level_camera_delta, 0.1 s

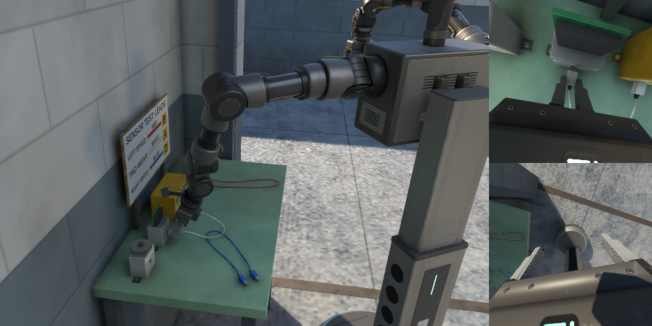R 486 433 1790, 0 100 0, 93 0 36, 110. L -201 825 1161, -39 92 6, 15 0 99, 17. Camera 869, 1 44 90, 100 -3 0

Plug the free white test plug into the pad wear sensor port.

R498500500500500500500 L485500502500500503483
